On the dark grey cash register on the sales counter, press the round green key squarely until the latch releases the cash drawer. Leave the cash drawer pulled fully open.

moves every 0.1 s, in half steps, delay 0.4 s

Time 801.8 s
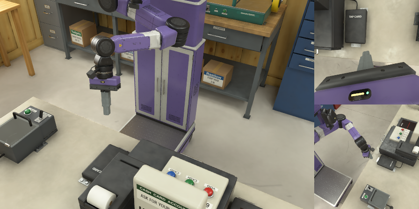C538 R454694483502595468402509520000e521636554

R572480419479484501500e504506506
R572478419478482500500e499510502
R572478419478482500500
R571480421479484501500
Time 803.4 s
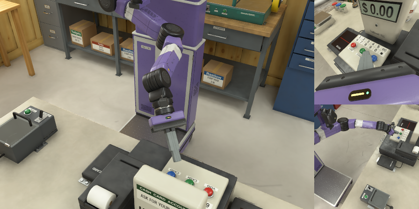C538 R521683412526563427406500466000e514640548

R503500493
R498496499
hold
hold
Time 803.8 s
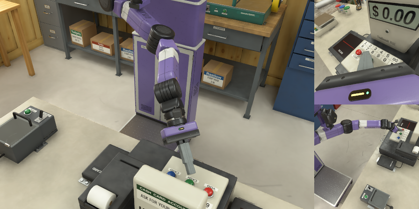C538 R530685403528562427406500465000e504638539

hold
R496496503
R496494505
hold
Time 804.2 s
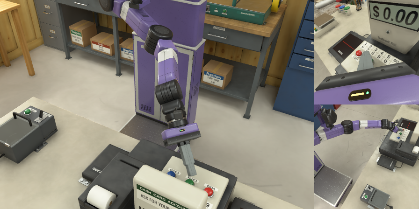C538 R530685402528562426406500465000e502638538

hold
R497496501
hold
hold
R498500504
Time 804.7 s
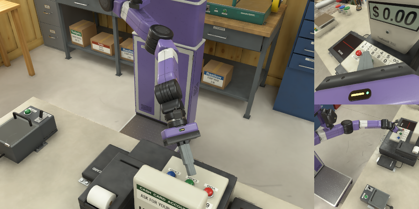C538 R530685403528562426406500465000e503638538

R496504503
R496506503
R496504503
R498506504
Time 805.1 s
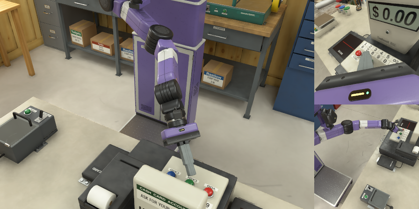C538 R530685402528562426406500465000e502638538

R498506504
R498504504
R496504503
R496506503
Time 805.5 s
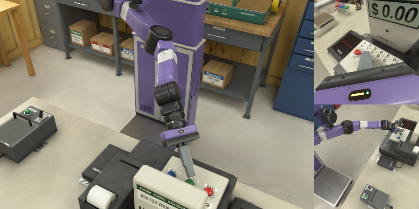C538 R529687403528562426406500465000e502639538

R496506503
R498506504
R498506504
R498506504
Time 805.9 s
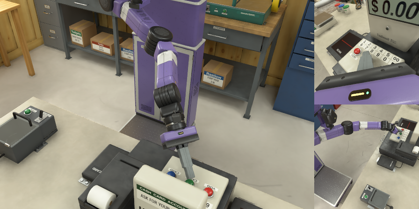C538 R529689403528562426406500465000e502640538

R498508504
R499508502
R499506502
R499506502
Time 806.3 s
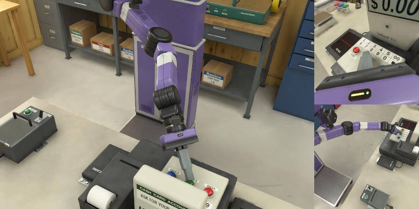C538 R529691403528562426406500465000e502641538

R499508502
R499508502501500498500
R498510504
R499496502500500500500
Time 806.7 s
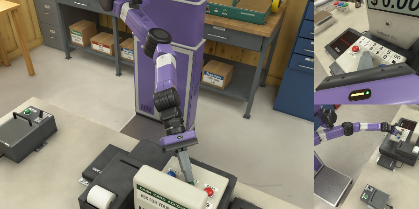C538 R529694403528562426406500465000e501642538

hold
hold
R498498504
hold
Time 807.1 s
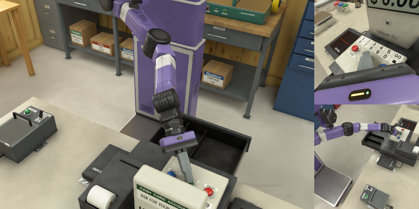C538 R529694403528561426406500465000e501642538

hold
R498480504
R500466509502498501500
R508466539505492507500
R516476572507486512500
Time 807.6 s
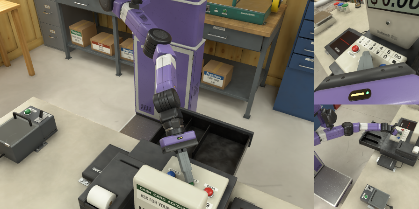C538 R529694403528561426406500465000e501642538

R527486597509482518500
R527494606510482520528
R526498608510482520500
R526502608512480521500e552512567
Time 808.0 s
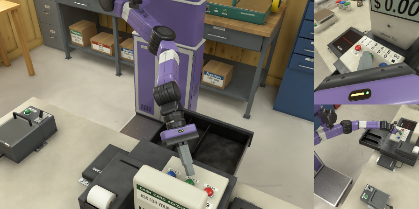C538 R530689408529564429408498461000e506640540

R526506608512480521500e546512566
R526506608513480519500e540512568
R528506609513480519500
R526508608512480521500
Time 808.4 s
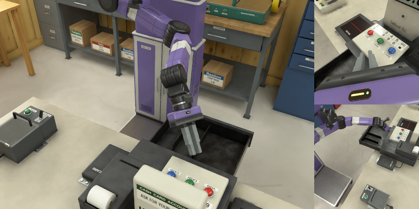C538 R536688430529573437415488448025e522641556

R526508608512480521500
R524508607512480521500
R524510607512480521500
R525510605511480519500e516518568
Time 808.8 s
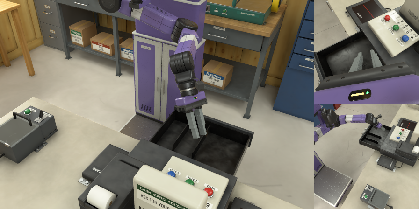C538 R542690453526581448427482435028e531644571

R522508597511482519500
R517508584509486518500
R514506567507488512500
R511504552506490510500
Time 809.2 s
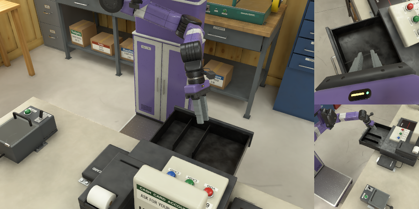C538 R548693476520589458440477423028e537645587

R503500530
R501498512
R499498502502500501500
hold
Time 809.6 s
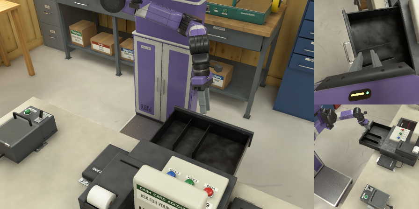C538 R552695493515593465451476416028e540648599

R497496501
R499496506
R512500526
R526504548
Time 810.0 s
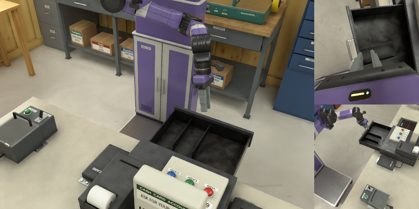C538 R552695495513593467453476415028e540648601

R536512564
R539526566e495526562
R537550547498500499500
R533568520
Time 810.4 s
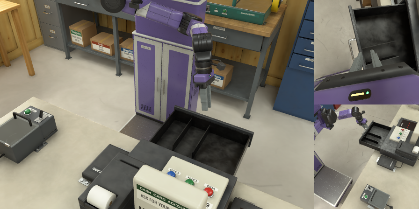C538 R554695499513593467453476415028e540648603

R522568500
R511560487
R507554481
R506550483
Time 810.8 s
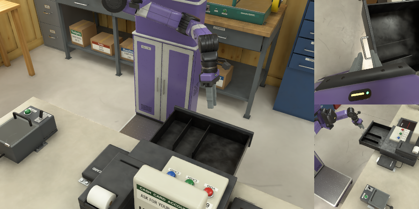C538 R563704510513593466453476415028e539653615

R504536487
R502524492
hold
R500502500
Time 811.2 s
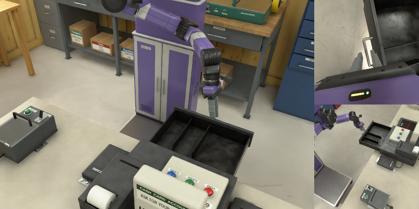C538 R566718507513593466453476415028e537659613

hold
R497496501500500500472
R497496501
hold
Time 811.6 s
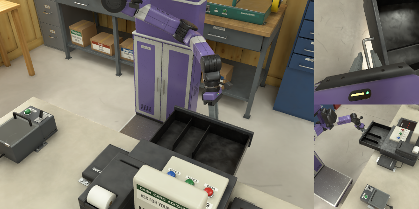C538 R567723505513593466453476415028e536661611

hold
hold
hold
hold
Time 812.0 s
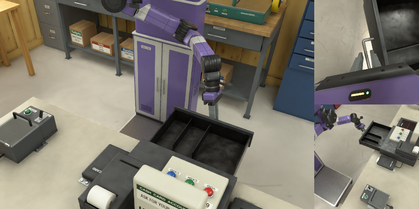C538 R567723505513593466453476415014e536661611

hold
R500496504
R501496507e498506504
R504496511
R505496513
R505496513
R505496513
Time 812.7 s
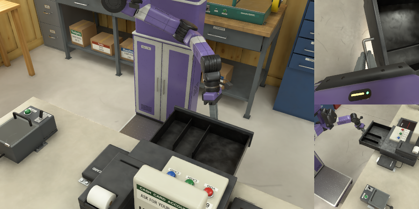C538 R567723505513593466454476415010e536661611

R499496502500500500500
hold
hold
hold
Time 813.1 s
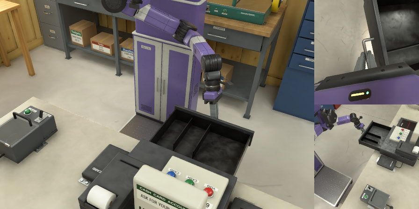C538 R567723506513593466454475415010e536662612

hold
hold
R499496502501502498516
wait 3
R496494503
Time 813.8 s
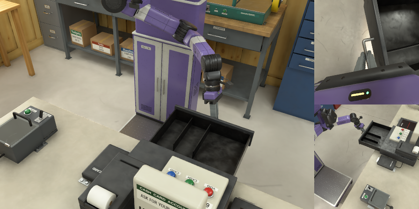C538 R567723506513593466454475415010e536662612

R495474511
R490448520
R487422527
R486408533502500501540
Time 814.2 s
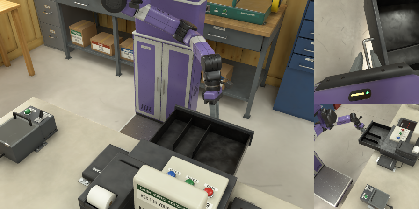C538 R567722506514593466453476415026e536662612

R486408533501500503540e514464527
R485420531499500502540e509472522
R488442521500500500526
R494464513
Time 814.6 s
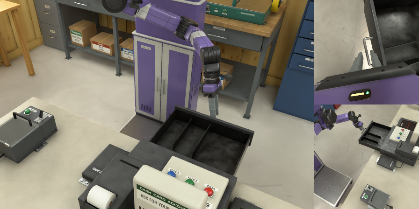C538 R566713510514593466453476415026e538658616

R497484507
hold
R497496501
hold
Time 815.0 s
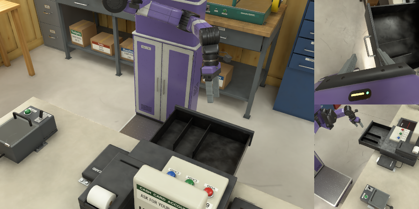C538 R564696516514593466453476415070e540651621

hold
hold
hold
hold
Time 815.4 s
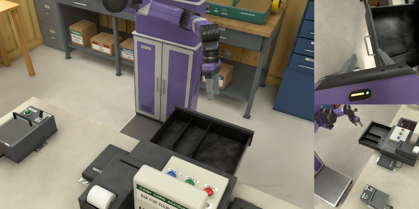C538 R563694517514593466453476415070e540650622

hold
hold
hold
hold
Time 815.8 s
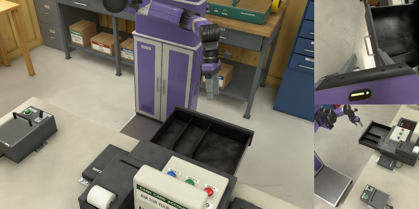C538 R563694517514593466453476415070e540650622

hold
hold
hold
hold
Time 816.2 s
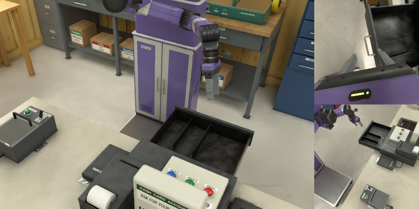C538 R563694517514593466453476415070e540650622

done
